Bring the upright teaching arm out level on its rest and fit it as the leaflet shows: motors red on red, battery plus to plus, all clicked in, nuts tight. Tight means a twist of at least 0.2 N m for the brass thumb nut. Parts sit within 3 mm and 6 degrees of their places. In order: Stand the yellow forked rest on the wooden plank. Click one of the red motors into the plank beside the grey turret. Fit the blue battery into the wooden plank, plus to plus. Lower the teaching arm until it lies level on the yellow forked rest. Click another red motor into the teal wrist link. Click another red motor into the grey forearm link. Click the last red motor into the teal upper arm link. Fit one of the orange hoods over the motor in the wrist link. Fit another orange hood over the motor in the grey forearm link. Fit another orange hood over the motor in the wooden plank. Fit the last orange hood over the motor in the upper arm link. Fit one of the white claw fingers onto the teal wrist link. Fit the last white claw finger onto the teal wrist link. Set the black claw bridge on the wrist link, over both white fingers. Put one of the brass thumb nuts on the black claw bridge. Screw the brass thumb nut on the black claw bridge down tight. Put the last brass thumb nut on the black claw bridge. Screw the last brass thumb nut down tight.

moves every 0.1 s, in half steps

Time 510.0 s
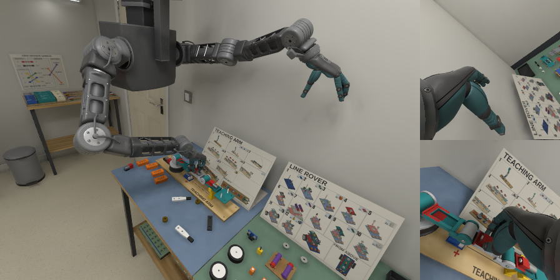C528 R495658458502600501573498568015t515530624i523560625m505560624r490543556e407584391 L599536415525596515416514552096t515512623i521394624m504394625r487393622e521513498

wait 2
R492520496
R493508498
R496500498
R499492498
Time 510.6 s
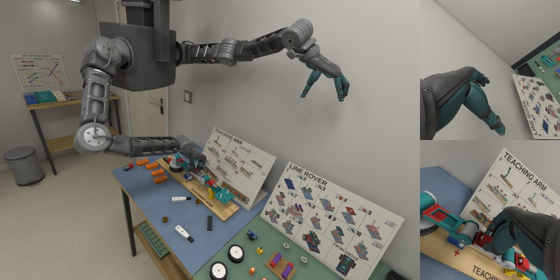C528 R495657458501600500573499568016t515530624i523561625m505561625r490543556e407584391 L599536415525596515416514552096t515512623i521394624m504394625r487393622e521513498

R500492500
hold
hold
R500496500t501513496i499492498m500494498
